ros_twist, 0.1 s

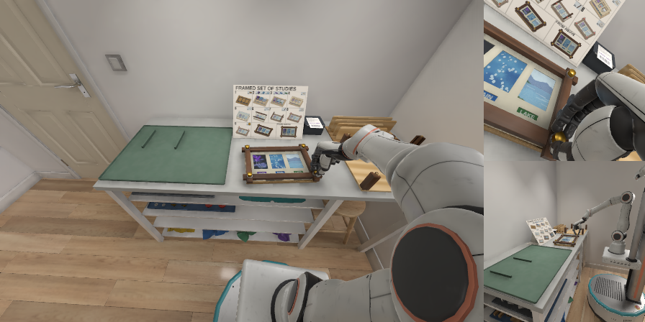R 539 -94 73, -1 1 -100, 100 4 -1, 12, tips 21 49 177, 34 81 178, 9 83 179, -14 60 80, -31 59 73. Base. Camera 21 168 608, 70 10 -71, 15 -99 0

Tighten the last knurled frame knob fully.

twist: {linear: {x: -0.001, y: 0.007, z: -0.002}, angular: {x: 0.00, y: -0.02, z: -0.73}}
gripper: {position: 0.000}
thumb: {thumb_x: 0.000, thumb_y: 0.000, thumb_z: 0.000}
index: {index_x: 0.000, index_y: 0.000, index_z: 0.000}
middle: {middle_x: 0.000, middle_y: 0.000, middle_z: 0.000}
ring: {ring_x: 0.000, ring_y: 0.000, ring_z: 0.000}
little: {little_x: 0.000, little_y: 0.000, little_z: 0.000}
cmd_vel: {linear: {x: 0.000, y: 0.000}, angular: {z: 0.00}}
